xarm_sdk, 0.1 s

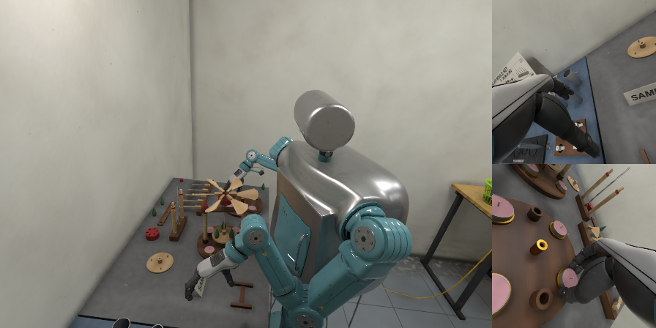R 154 -561 37, 5 -13 -99, 94 33 0, 42, tips 15 18 125, 21 75 125, 4 75 126. L 403 73 156, 0 0 -100, -100 0 0, 96, tips 15 12 123, 21 -106 124, 4 -106 125. Base. Camera 504 548 784, -31 -84 -44, -95 31 7
right.set_servo_cartesian([154.4, -561.1, 37.1, -179.9, 8.2, 109.6])
right.set_gripper_position(369)
right.move_thumb(14.9, 18.0, 124.9)
right.move_index(21.3, 74.7, 125.3)
right.move_middle(4.3, 74.6, 125.7)
left.set_servo_cartesian([403.2, 73.4, 155.6, 180.0, 0.0, -90.0])
left.set_gripper_position(850)
left.move_thumb(15.2, 12.0, 123.1)
left.move_index(21.2, -105.6, 124.2)
left.move_middle(4.1, -106.2, 125.3)
base.move(0.0, 0.0, 0.0)

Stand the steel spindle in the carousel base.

right.set_servo_cartesian([154.5, -561.3, 37.3, -179.9, 8.2, 109.6])
right.set_gripper_position(425)
right.move_thumb(14.9, 15.0, 124.9)
right.move_index(21.3, 77.7, 125.3)
right.move_middle(4.3, 78.3, 125.7)
left.set_servo_cartesian([403.3, 73.3, 155.6, 180.0, 0.0, -90.0])
base.move(-0.1, 0.0, 0.0)
